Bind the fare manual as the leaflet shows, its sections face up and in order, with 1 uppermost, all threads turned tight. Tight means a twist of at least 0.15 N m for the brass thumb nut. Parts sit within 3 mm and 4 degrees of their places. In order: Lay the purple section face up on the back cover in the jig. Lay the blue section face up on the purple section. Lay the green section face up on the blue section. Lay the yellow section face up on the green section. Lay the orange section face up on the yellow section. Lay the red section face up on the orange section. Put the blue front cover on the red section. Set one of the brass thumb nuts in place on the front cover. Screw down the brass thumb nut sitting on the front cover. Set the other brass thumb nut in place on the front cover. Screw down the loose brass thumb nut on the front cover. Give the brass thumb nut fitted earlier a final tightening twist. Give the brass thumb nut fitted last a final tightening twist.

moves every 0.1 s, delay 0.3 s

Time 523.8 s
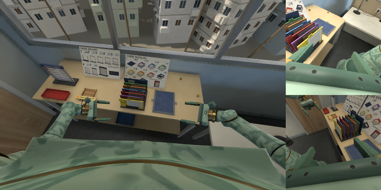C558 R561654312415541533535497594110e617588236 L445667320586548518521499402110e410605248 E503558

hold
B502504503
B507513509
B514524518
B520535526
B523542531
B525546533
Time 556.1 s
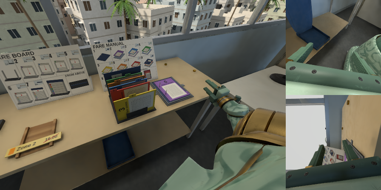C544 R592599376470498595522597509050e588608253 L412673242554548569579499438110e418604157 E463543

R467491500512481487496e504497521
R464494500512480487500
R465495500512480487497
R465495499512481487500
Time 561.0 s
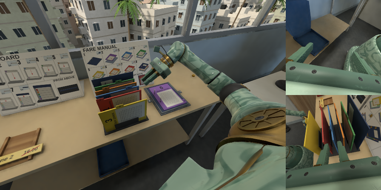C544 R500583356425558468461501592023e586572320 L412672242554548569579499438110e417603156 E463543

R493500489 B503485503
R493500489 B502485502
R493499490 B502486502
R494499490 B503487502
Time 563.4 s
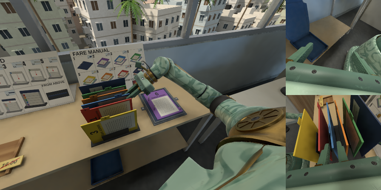C544 R480592337424558469463500593020e579584317 L412673242554548569579499438110e418604157 E463543

hold
R501499500500500501480
hold
hold
R500500499
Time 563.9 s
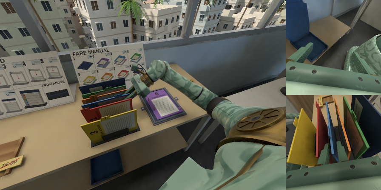C544 R476595336424558470463500593020e577586317 L412673242554548569579499438110e418604157 E463543

hold
hold
R507487502
R516474506
R528468510e516483504
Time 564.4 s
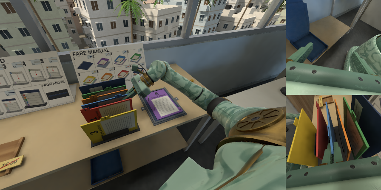C544 R476595336424557470463499593005e577586316 L412673242554548569579499438110e418604157 E463543

R538469514e523481501
R549479519e531478496
R556488522500500500500e535476490
R558493522e533476488
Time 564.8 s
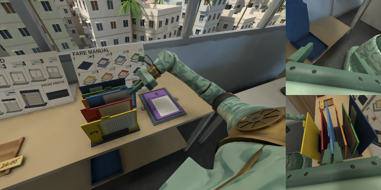C544 R485584339424557470463499593005e581581318 L412673242554548569579499438110e418604157 E463543

R559494522e530475489
R559495522498502500500e526478488
R555496520496503501500e520482489
R534498511
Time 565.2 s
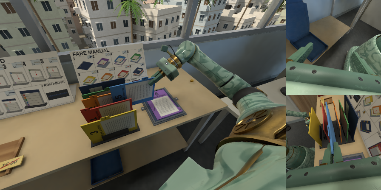C544 R509579349423557470463500593005e595571314 L412673242554548569579499438110e418604157 E463543

R512499504
hold
hold
hold
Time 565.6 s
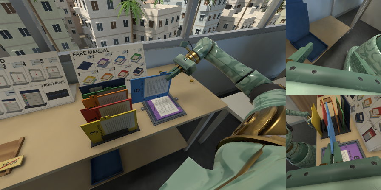C544 R528578356422555470466502594005e604564310 L412673242554548569579499438110e417604157 E463543

hold
R500500500
R501501500
hold
hold
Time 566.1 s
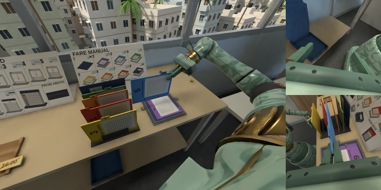C544 R528578356422555470466503594005e604563310 L412673242554548569579499438110e418604157 E463543

hold
R511502500492507504500
R522504501484513507500
R522507499481515509500
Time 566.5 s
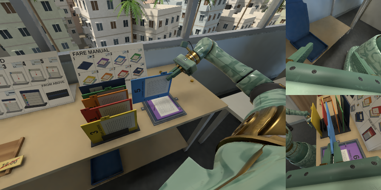C544 R528578356422555470466503594005e604563310 L412673242554548569579499438110e418604157 E463543

R514507496481516508500
R509508494481516508500
R509508494482515508500
R509508495482515509500
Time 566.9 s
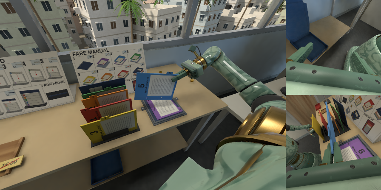C544 R535581356412541475483522596005e606571304 L412673242554548569579499438110e417604157 E463543

R509508496481515509500
R509508496481515509500
R509508496482515508500
R508509495482514508500
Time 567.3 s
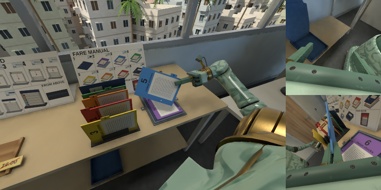C544 R539584354404526487499544590005e606583292 L412673242554548569579499438110e418604157 E463543

R507510494482514508500e487524470
R504511494483515509500e484524468
R502512494482515509500e484521466
R501513493482515508500e483518466
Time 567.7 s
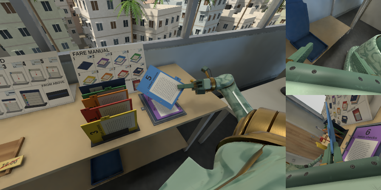C544 R543588353401513504511568572005e603593280 L412673242554548569579499438110e418604157 E463543

R500513492482515508500
R499513491482515509500
R498515491482515508500
R497515491483515508500
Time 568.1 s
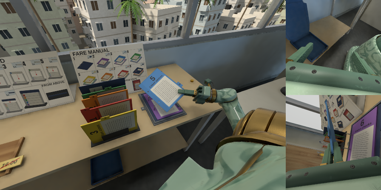C544 R544594350404504527516588544005e596603265 L412673242554548569579499438110e418604157 E463543

R498516491483514508500
R499517493488510506500
R499517496493505504500
R500511498497502502500
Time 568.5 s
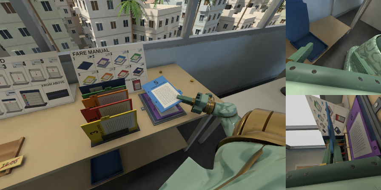C544 R543601346413504548512598514005e587608249 L412673242554548569579499438110e418604157 E463543

R500504499499501500500
hold
hold
hold
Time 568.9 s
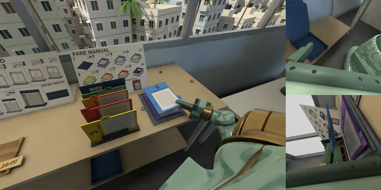C544 R543607344416505555508600503005e581610243 L412673242554548569579499438110e418604157 E463543

hold
hold
R500498500
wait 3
R499504501501501501500
R499508502501501502500
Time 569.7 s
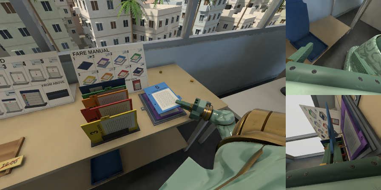C544 R542607344416506555508600503005e582610242 L412673242554548569579499438110e418604157 E463543

R499507502501501502500
R500504501
R500503500
R500503500500500500500
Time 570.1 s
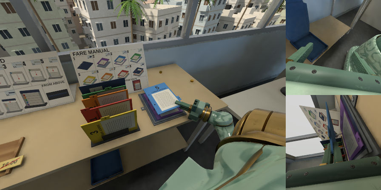C544 R542609345417504556507600503005e580610242 L412673242554548569579499438110e418604157 E463543

R500503500496500499500e500501500
R500504500493500498500
R500504500492500498500
R500503500492501499500
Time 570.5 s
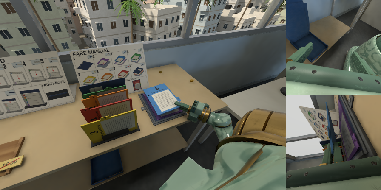C544 R542611345417504556507600503005e579610242 L412673242554548569579499438110e418604157 E463543

R500502500
R500501500499500500500
hold
hold
